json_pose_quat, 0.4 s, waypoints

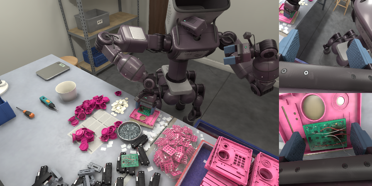R 586 -382 41, 26 -20 -94, -59 -81 1, 89. L 567 41 358, -45 -82 -37, -89 45 9, 94. Camera 1319 -506 806, -75 9 -65, 13 99 -1
{"right": {"position": [0.586, -0.382, 0.041], "rotation": [0.054, 0.938, -0.305, 0.158], "gripper": 0.089}, "left": {"position": [0.567, 0.041, 0.358], "rotation": [0.498, 0.456, -0.690, 0.263], "gripper": 0.094}}

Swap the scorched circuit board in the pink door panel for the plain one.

{"right": {"gripper": 0.066}}
